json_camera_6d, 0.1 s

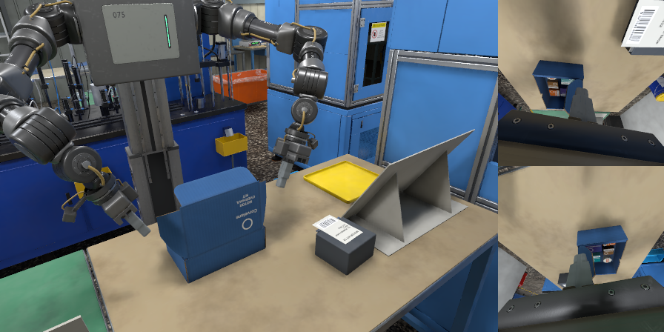R -241 146 756, 46 72 52, -55 -23 80, 0. L 91 48 931, -30 95 12, 46 25 -85, 0. Base. Camera 633, -4 -90 -43
{"right": {"position": [-0.241, 0.146, 0.756], "rotation": [-0.698, 0.656, -0.288, -0.549, -0.232, 0.803], "gripper": 0.000}, "left": {"position": [0.091, 0.048, 0.931], "rotation": [0.835, 0.196, 0.514, 0.464, 0.252, -0.849], "gripper": 0.000}, "base": [0.000, 0.000, 0.000]}

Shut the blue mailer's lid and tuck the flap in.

{"right": {"position": [-0.240, 0.148, 0.756], "rotation": [-0.699, 0.655, -0.287, -0.548, -0.233, 0.804], "gripper": 0.000}, "left": {"position": [0.091, 0.049, 0.931], "rotation": [0.834, 0.195, 0.516, 0.465, 0.253, -0.848], "gripper": 0.000}, "base": [0.000, 0.000, 0.000]}
